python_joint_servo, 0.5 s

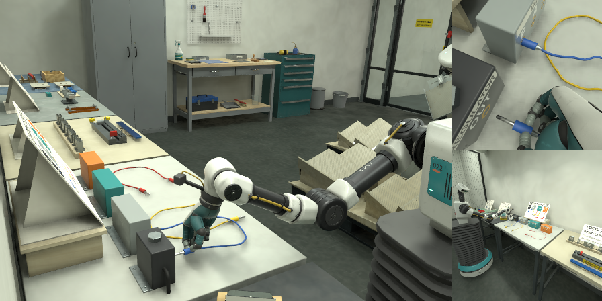R joints 60 -5 63 -9 -99 89, 688 -187 33, 24 54 -81, 19 -84 -50, 3, tips 17 34 106, 18 57 108, 6 45 63, -10 43 56, -22 42 50. Torso joints 263. Base. Camera 903 671 612, -31 -90 -32, -95 32 3
arm.servo_j([1.041, -0.082, 1.093, -0.148, -1.723, 1.561])
arm.gripper.move(0.003)
arm.move_thumb(0.017, 0.034, 0.106)
arm.move_index(0.018, 0.057, 0.108)
arm.move_middle(0.006, 0.045, 0.063)
arm.move_ring(-0.010, 0.043, 0.056)
arm.move_little(-0.022, 0.042, 0.050)
torso.move(0.263)
base.move(0.000, 0.000, 0.000)

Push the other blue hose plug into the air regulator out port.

arm.servo_j([1.116, -0.082, 0.944, -0.141, -1.650, 1.572])
arm.gripper.move(0.000)
arm.move_thumb(0.019, 0.047, 0.099)
arm.move_index(0.021, 0.045, 0.100)
arm.move_little(-0.022, 0.043, 0.050)
